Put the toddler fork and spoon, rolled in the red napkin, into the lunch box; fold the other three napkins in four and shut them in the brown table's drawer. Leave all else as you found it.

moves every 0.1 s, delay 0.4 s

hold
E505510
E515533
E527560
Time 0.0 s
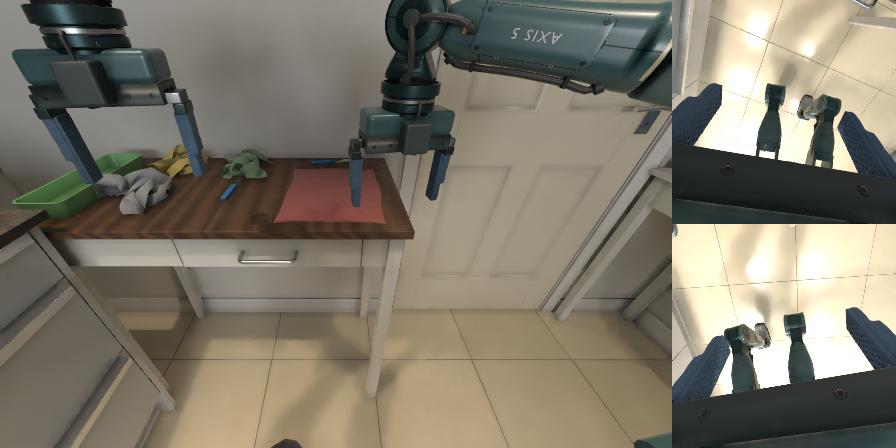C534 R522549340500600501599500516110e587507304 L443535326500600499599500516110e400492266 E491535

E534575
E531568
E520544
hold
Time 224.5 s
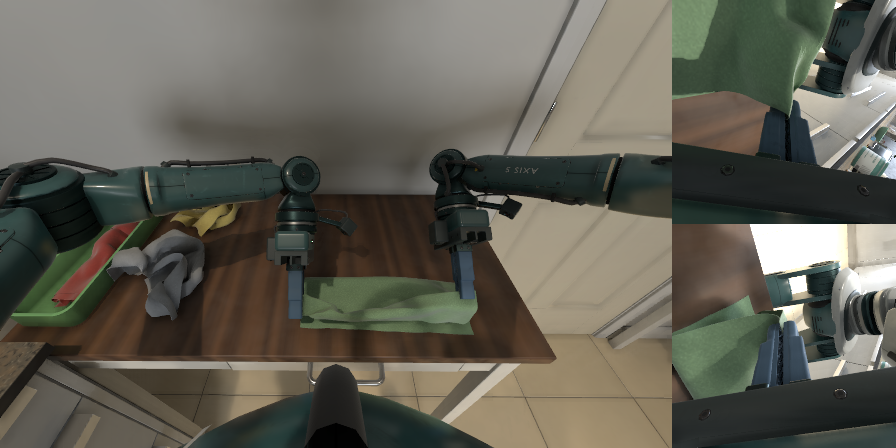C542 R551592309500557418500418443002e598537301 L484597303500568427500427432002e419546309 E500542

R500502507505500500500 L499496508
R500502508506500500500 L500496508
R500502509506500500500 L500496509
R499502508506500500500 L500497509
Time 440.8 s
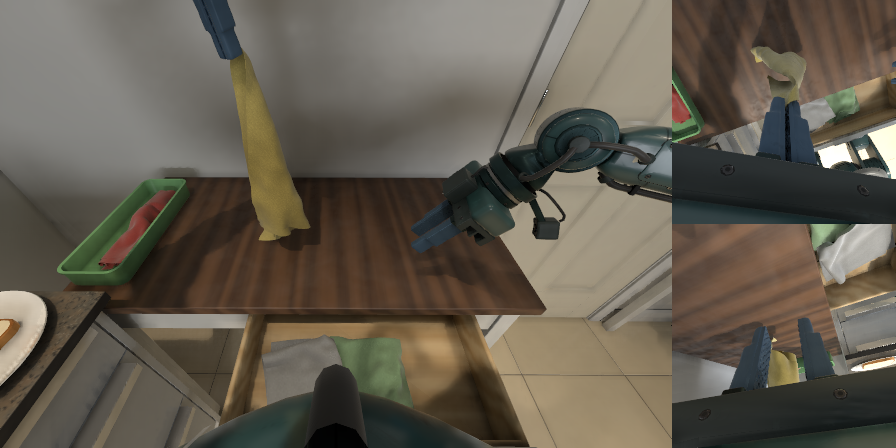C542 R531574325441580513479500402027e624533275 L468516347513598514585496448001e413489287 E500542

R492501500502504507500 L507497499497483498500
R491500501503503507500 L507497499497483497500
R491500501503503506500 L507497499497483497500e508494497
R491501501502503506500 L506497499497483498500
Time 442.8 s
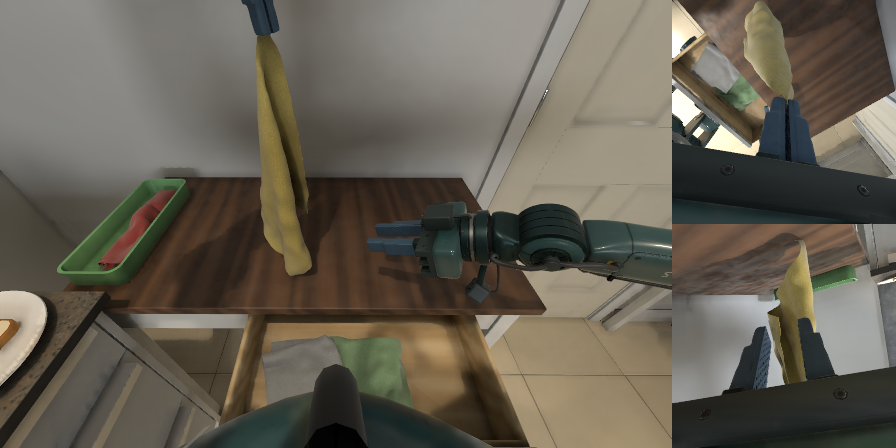C542 R514574327417538540456500410027e626543270 L481511346514599508570484570001e429481284 E500542

hold
hold
hold
R501500499
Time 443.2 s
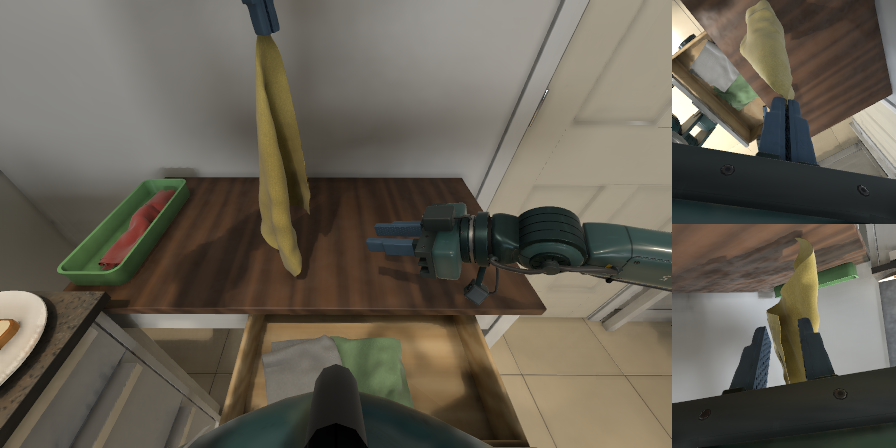C542 R514574327417537541456500410027e626544270 L481511345514599509569484571001e429481284 E500542

hold
hold
hold
hold
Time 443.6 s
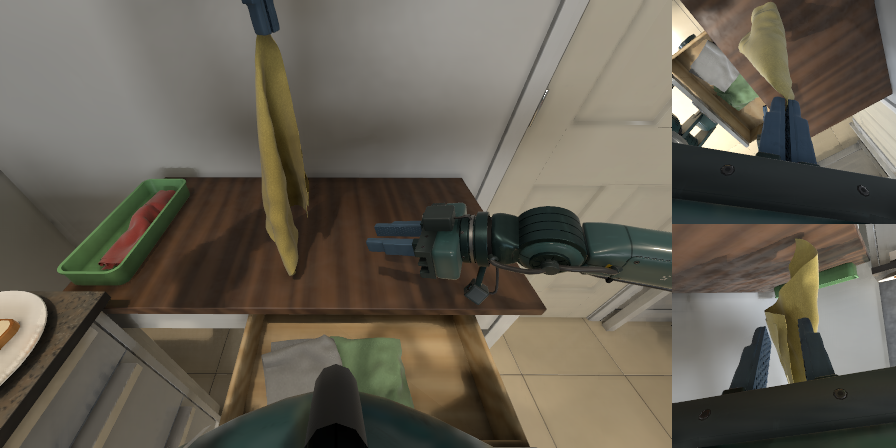C542 R514574327417537541456500410027e626544270 L481511345514599509569484571001e429481284 E500542

hold
hold
hold
hold
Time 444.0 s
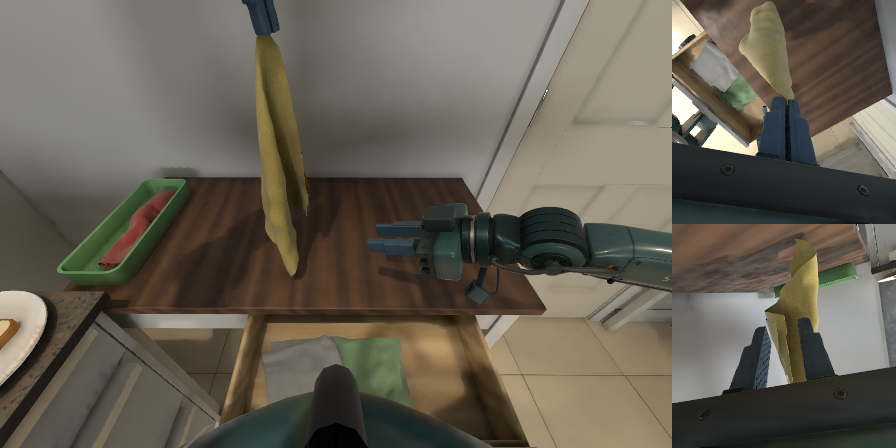C542 R515574327417537541456500410027e626544270 L481511345514599509569484571001e429481284 E500542

hold
hold
hold
hold
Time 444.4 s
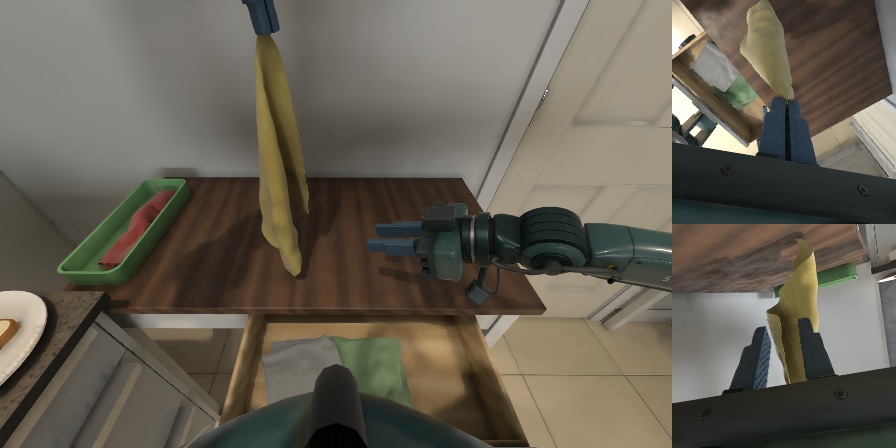C542 R515574327417537541456500410027e627544270 L481511345514599509569484571001e429481284 E500542

hold
hold
hold
hold
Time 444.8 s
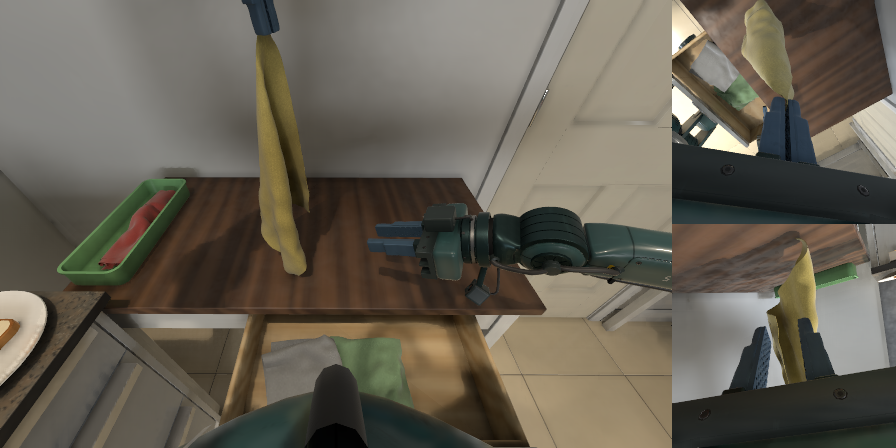C542 R515574327417537541456500410027e627544270 L481511345514599509569484571001e429481284 E500542

hold
hold
hold
hold
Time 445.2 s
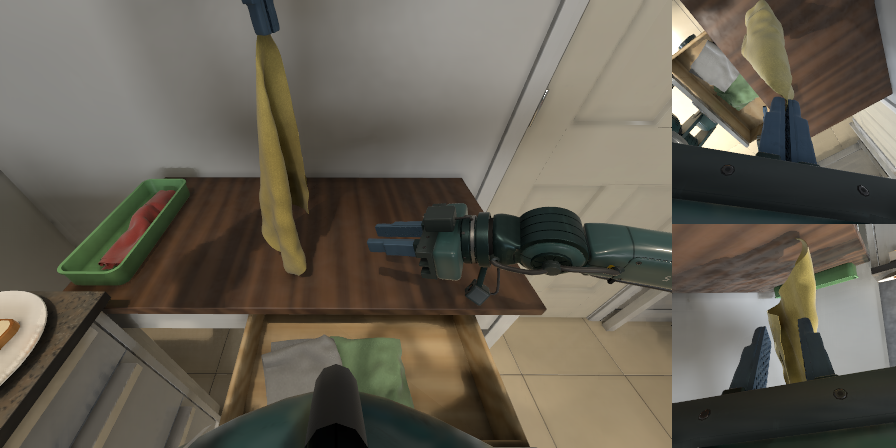C542 R515574327417537541456500410027e627544270 L481511345514599509569484571001e429481284 E500542

hold
hold
hold
hold
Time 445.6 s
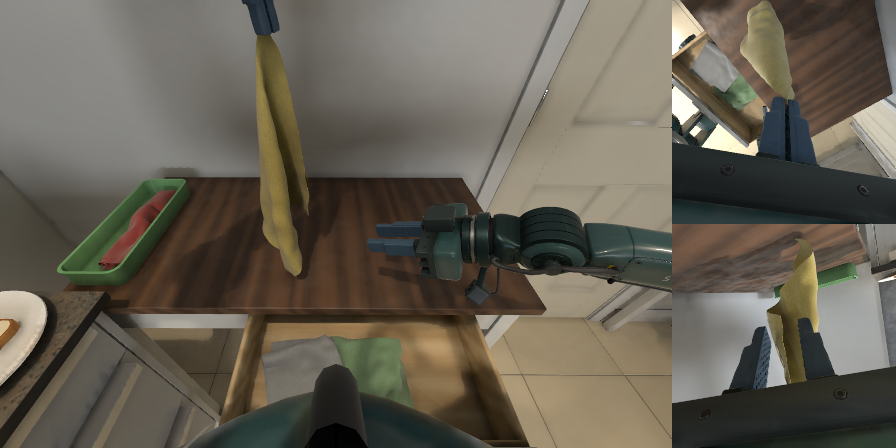C542 R515574327417537541456500410027e627544270 L481511345514599509569484571001e429481284 E500542

hold
hold
hold
hold
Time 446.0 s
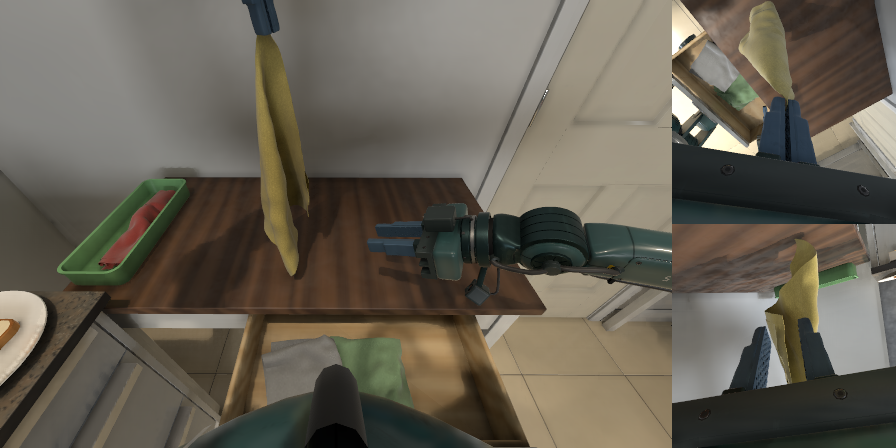C542 R515574327417537541456500410027e627544270 L481511345514599509569484571001e429481284 E500542

R497500502500502500500 L500499500499494499500
R495500504501504501500 L501499500497487498500
R493500505501504501500 L501499500497485497500e499502502
R491499506500504501500 L501499500498485497500
R489499508501505501500 L500499500498485497500
R489500509501505501500 L501498499497485497500
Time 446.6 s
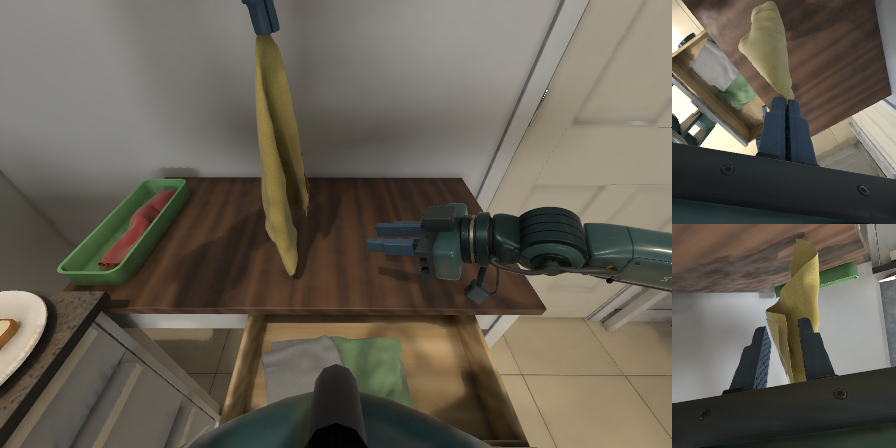C542 R514573327417537542455500411027e626544270 L481510345514599509567484573001e429480284 E500542

R488500509501505502500e491513512 L501498500497485497500
R488499509501505502500e490513512 L501498500497485497500
R488499509501505501500 L501498500498485497500e497503503
R488500508501505501500 L501498499498485498500
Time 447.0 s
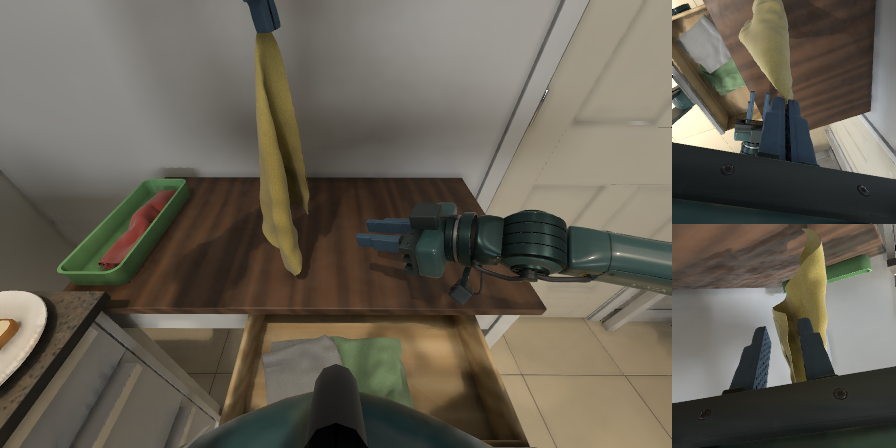C542 R510573330420536548449500414027e624550274 L481510345516598508547485587001e429481284 E500542

R489500507501504501500 L500499500497485498500
R491500507500504501500 L501498500497485497500
R493500506500505501500 L501498500497485497500
R494500504501505501500 L501499500498486497500
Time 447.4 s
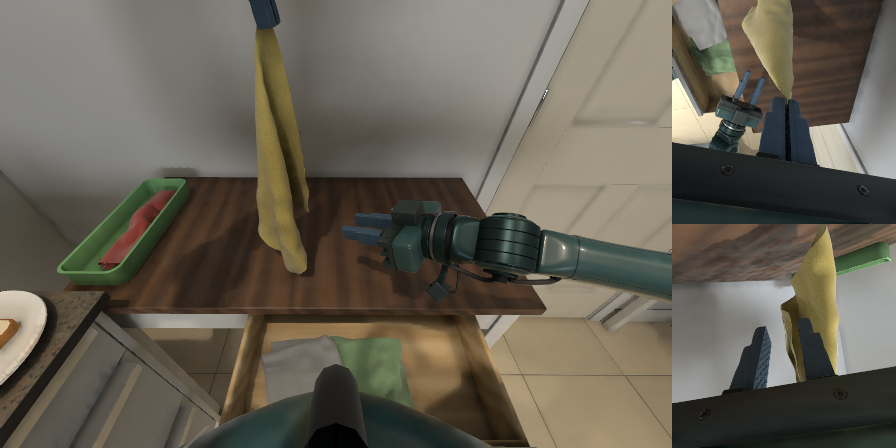C542 R505573334423533554443500418027e619556279 L482509345518598508526487596001e428481285 E500542

R497500502 L501499500499492498500
hold
hold
R500500500
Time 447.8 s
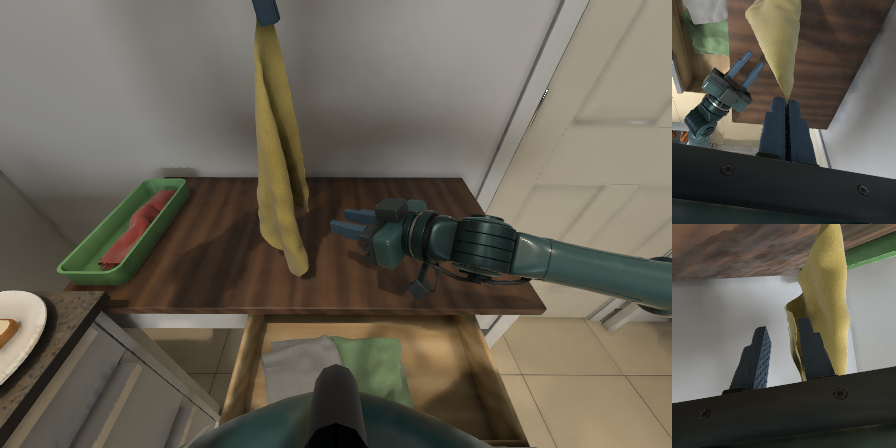C542 R501573337426532559437500422027e614562283 L482508345520598508503491600001e428481284 E500542

hold
hold
hold
hold
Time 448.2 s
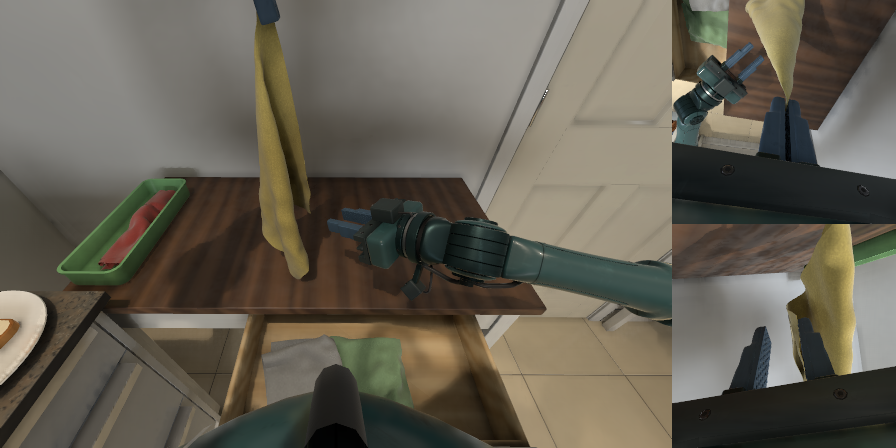C542 R500573337427531561436500424027e612564284 L482508345521597509495492600001e428481284 E500542

L500500500500499500500
hold
hold
hold
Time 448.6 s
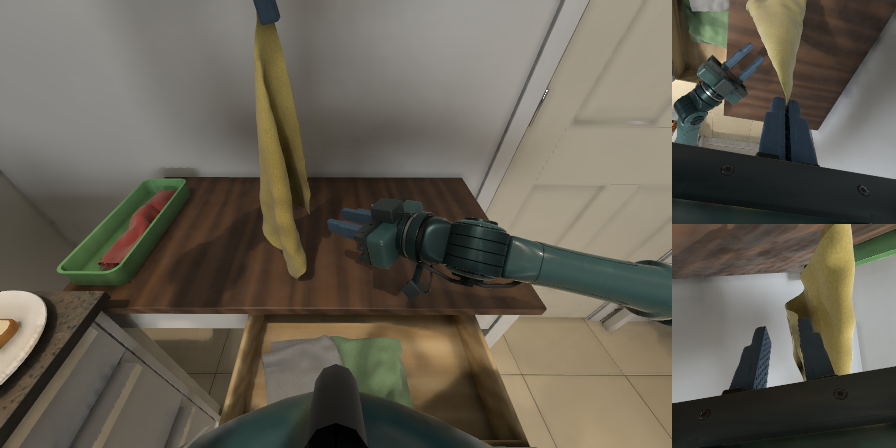C542 R500573337427531561436500424027e612564284 L482508345521597508495492600001e428481284 E500542

hold
hold
hold
hold
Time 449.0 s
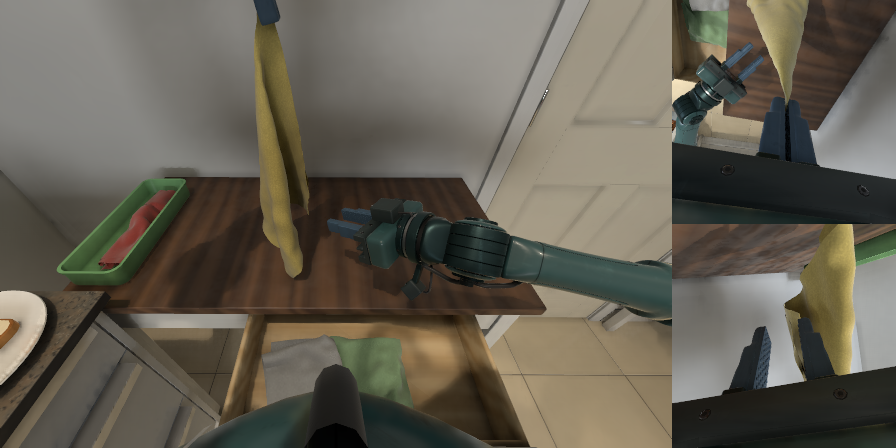C542 R500573337427531561436500424027e612564284 L482508345521597509495492600001e428481284 E500542

hold
hold
hold
hold
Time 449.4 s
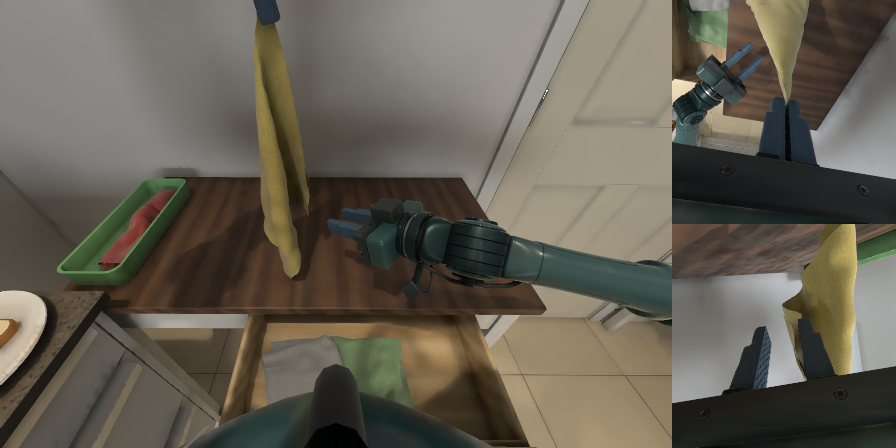C542 R500573337427531561436500424027e612564284 L482508345521597509495492600001e428481284 E500542

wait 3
R497499500498505498497
R495497499495510496500
R491495498494511495500
R490494498495511495500
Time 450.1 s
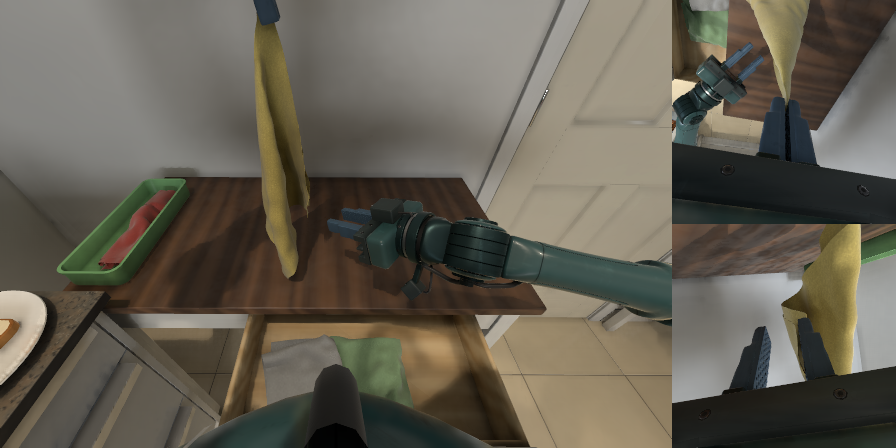C542 R500573337427531561436500424027e612564284 L482508345521597509495492600001e428481284 E500542

R489494498495512496500
R488494497495512496500e466496525
R489495498495511495497
R490497499495511495500
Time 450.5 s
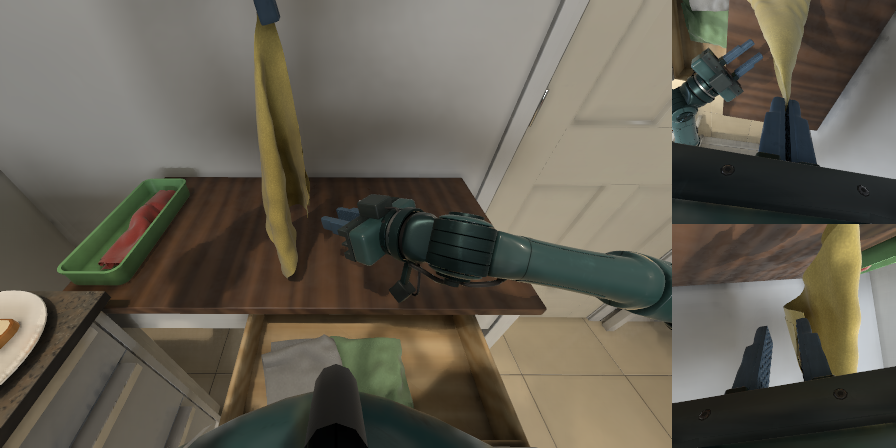C542 R497571337438539568426499433024e606565289 L482508345521597509495492600001e428481284 E500542

R491502504497507497500
R492507509
R494509512 L500500500
R494508511
